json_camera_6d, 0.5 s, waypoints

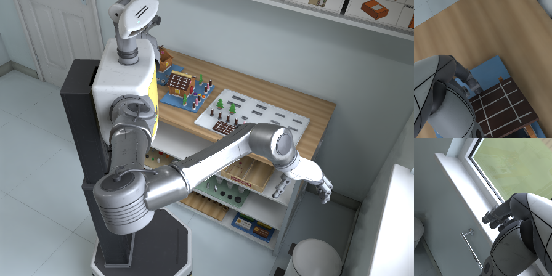R 245 145 976, -4 72 69, 100 1 5, 104, tips 9 -10 133, 25 112 135, 7 113 135, -11 113 131. L -329 -532 2217, 54 70 47, 75 -13 -65, 49, tips 11 -5 134, 17 -92 135, 7 -49 67, -12 -46 60. Base. Camera 1265, 4 -72 -69
{"right": {"position": [0.245, 0.145, 0.976], "rotation": [-0.030, -0.691, 0.722, 0.999, 0.008, 0.049], "gripper": 0.104, "thumb": [0.009, -0.010, 0.133], "index": [0.025, 0.112, 0.135], "middle": [0.007, 0.113, 0.135], "ring": [-0.011, 0.113, 0.131]}, "left": {"position": [-0.329, -0.532, 2.217], "rotation": [0.393, -0.703, 0.593, 0.748, -0.131, -0.651], "gripper": 0.049, "thumb": [0.011, -0.005, 0.134], "index": [0.017, -0.092, 0.135], "middle": [0.007, -0.049, 0.067], "ring": [-0.012, -0.046, 0.060]}, "base": [0.000, 0.000, 0.000]}

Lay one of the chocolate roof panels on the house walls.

{"right": {"position": [0.245, 0.146, 0.976], "rotation": [-0.030, -0.692, 0.721, 0.999, 0.008, 0.049], "gripper": 0.104, "thumb": [0.009, -0.010, 0.133], "index": [0.025, 0.112, 0.135], "middle": [0.007, 0.113, 0.135], "ring": [-0.011, 0.113, 0.131]}, "left": {"position": [-0.331, -0.528, 2.220], "rotation": [0.401, -0.703, 0.587, 0.748, -0.118, -0.653], "gripper": 0.035, "thumb": [0.012, -0.009, 0.134], "index": [0.017, -0.088, 0.135], "middle": [0.007, -0.048, 0.068], "ring": [-0.012, -0.046, 0.060]}, "base": [0.000, 0.000, 0.000]}
